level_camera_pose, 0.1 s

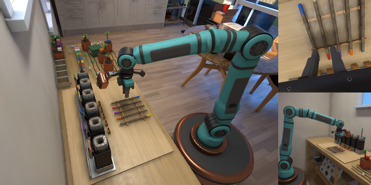R -28 604 651, 0 100 -1, 40 -1 -92, 26. Camera 1490, 5 67 74, 100 -8 0
R493651413500600499540499408026

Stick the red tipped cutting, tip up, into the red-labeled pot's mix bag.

R493657413500600499540500408026
